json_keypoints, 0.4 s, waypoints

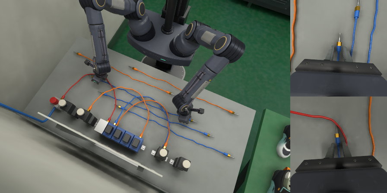R 478 -259 15, 1 -39 -92, -100 -3 0, 25. L 478 352 15, -2 39 -92, 100 8 1, 28. Base. Camera 812 226 1060, -32 -15 -94, -43 90 0
{"right": {"points": [477.3, -212.7, 125.6, 500.6, -258.6, 15.0, 455.9, -259.8, 15.1]}, "left": {"points": [481.1, 305.7, 125.6, 501.9, 354.1, 15.1, 454.5, 350.5, 14.9]}, "base": [0.0, 0.0, 0.000]}

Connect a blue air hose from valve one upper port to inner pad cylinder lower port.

{"right": {"points": [477.7, -227.5, 123.5, 488.8, -274.1, 13.0, 468.8, -274.7, 13.0]}, "left": {"points": [481.2, 305.9, 123.6, 488.2, 353.1, 13.1, 468.2, 351.5, 13.0]}, "base": [0.9, 0.0, 0.000]}
